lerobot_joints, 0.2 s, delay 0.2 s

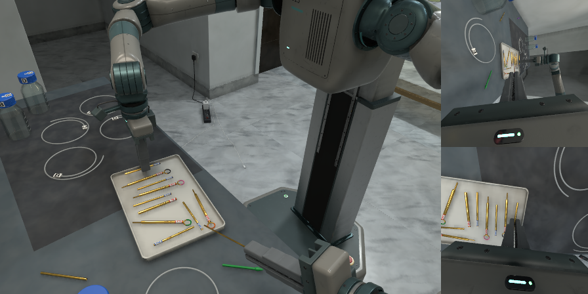R joints 81 24 -94 99 -100 83 -103, 586 -64 832, 0 0 -100, -3 -100 0, 4. L joints 22 78 -37 96 152 -59 -3, 524 377 945, 24 -91 -34, 9 -33 94, 3. Torso joints 690. Base. Camera 736 648 1425, -38 -70 -61, -88 48 0
{"right_j1.pos": 80.6, "right_j2.pos": 23.8, "right_j3.pos": -94.2, "right_j4.pos": 98.7, "right_j5.pos": -99.9, "right_j6.pos": 83.2, "right_j7.pos": -102.5, "right_grip.pos": 3, "left_j1.pos": 21.9, "left_j2.pos": 78.3, "left_j3.pos": -36.7, "left_j4.pos": 96.2, "left_j5.pos": 151.6, "left_j6.pos": -59.5, "left_j7.pos": -3.5, "left_grip.pos": 2, "t1.pos": 690.3, "forward.pos": 0.0, "left.pos": 0.0, "turn_left.pos": 0.0}

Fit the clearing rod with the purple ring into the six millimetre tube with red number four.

{"right_j1.pos": 79.5, "right_j2.pos": 23.4, "right_j3.pos": -95.0, "right_j4.pos": 98.0, "right_j5.pos": -101.2, "right_j6.pos": 82.3, "right_j7.pos": -102.6, "right_grip.pos": 15, "left_j1.pos": 21.9, "left_j2.pos": 78.3, "left_j3.pos": -36.7, "left_j4.pos": 96.2, "left_j5.pos": 151.6, "left_j6.pos": -59.4, "left_j7.pos": -3.4, "left_grip.pos": 4, "t1.pos": 690.3, "forward.pos": 0.1, "left.pos": 0.1, "turn_left.pos": 0.0}
